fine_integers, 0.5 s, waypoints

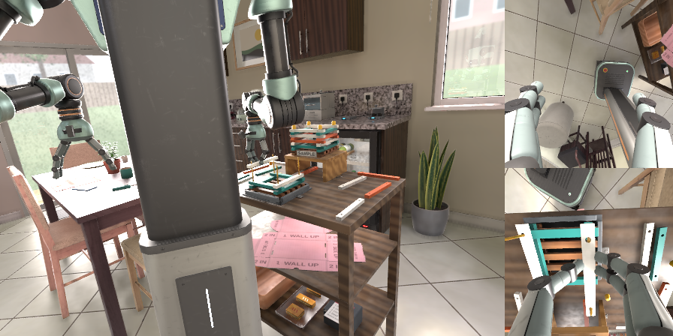R 409 -268 131, 0 0 -100, 85 53 0, 13, tips 0 -15 145, 12 15 146, -12 15 147. L 260 300 221, 0 0 -100, 0 -100 0, 126, tips 0 75 145, 12 -74 147, -12 -74 147. Base. Camera -626 -9 385, 94 -21 -26, -24 -97 -9
40860,-26811,13090,-15198,-27457,16,1300,0,-1509,14531,1152,1526,14631,-1151,1476,14654,25956,30011,22077,-31415,-25,44,12610,0,7514,14545,1151,-7409,14653,-1152,-7409,14653,0,0,0

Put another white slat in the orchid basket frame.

40844,-26765,7477,-15205,-27467,20,0,0,-959,14331,1151,1076,14481,-1151,1026,14504,25945,30012,22079,-31404,-25,33,12610,0,7516,14544,1152,-7410,14652,-1151,-7410,14652,-2,-2,0
